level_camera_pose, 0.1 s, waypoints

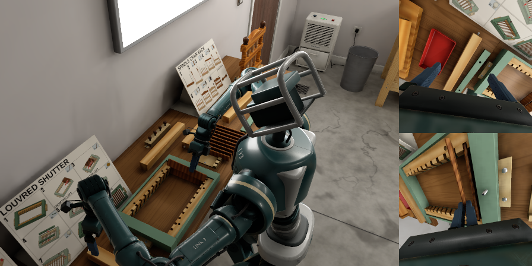R -4 1002 1005, -27 86 -43, 40 50 77, 6. L -269 889 604, 0 100 0, 21 0 98, 110. Base. Camera 1075, 2 63 78, 100 -3 0
R499751501473586457540550577006 L433722401500600500521500598110 B500500500

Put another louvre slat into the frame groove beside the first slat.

R499752501474587457540550577000 B499500500
